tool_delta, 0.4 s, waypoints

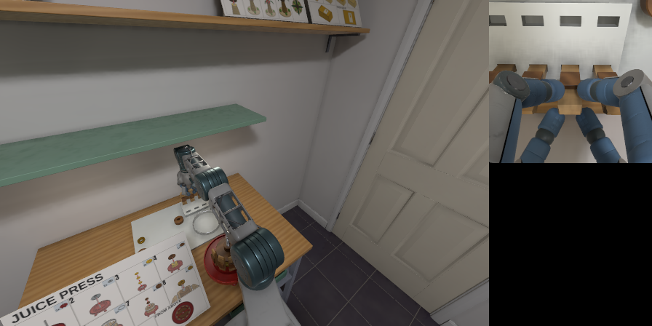R -302 672 735, -8 99 13, -98 -11 20, 24, tips 0 -22 157, 23 0 157, 0 22 158, -22 0 157. Base. Camera 781, 0 55 83, 100 0 0

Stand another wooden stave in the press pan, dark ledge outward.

R500500500500500501477t500501500i494500501m500494500r504500500 B500500500
